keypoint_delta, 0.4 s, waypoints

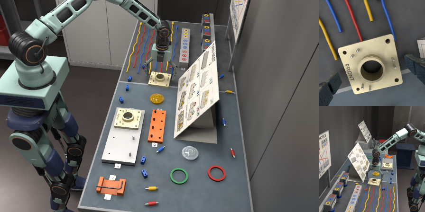R 47 971 1217, -1 100 -1, 99 0 -16, 127. Base. Camera 1001, 3 70 71, 100 -4 0

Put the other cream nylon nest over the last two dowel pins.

R500515500500500500500499500 B500500500
